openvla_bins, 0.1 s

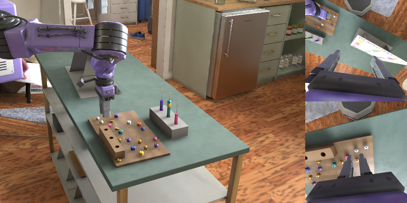R -185 42 1376, -4 89 45, -42 -42 80, 22. L -233 -388 1466, -4 89 45, -63 -37 68, 94. Base. Camera 721, 4 -89 -45

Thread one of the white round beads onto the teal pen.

127 128 128 128 128 128 60 128 128 128 128 128 128 255 128 128 128
